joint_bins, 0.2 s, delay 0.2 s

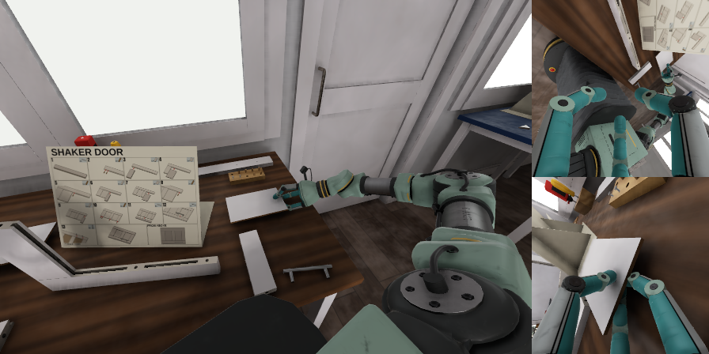R joints 47 77 -74 90 -25 38 -110, 514 -373 24, 58 70 -42, -27 -32 -91, 2, tips 0 -15 146, 4 3 146, -6 3 145. L joints 102 66 -63 106 -90 120 -12, 386 260 340, 0 -57 -82, 89 -37 26, 46, tips 0 31 146, 26 -15 146, -27 -16 146. Torso joints 275. Base. Head -33 38. Camera 97 -47 543, 66 -43 -62, -54 -84 0

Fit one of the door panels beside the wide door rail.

155 134 121 141 93 127 175 39 128 128 128 128 128 128 128 128 128 128 128 128 128 128 128 128 82 128 128 128 128 128 128 128 128 128 128 128 128 128 128 128
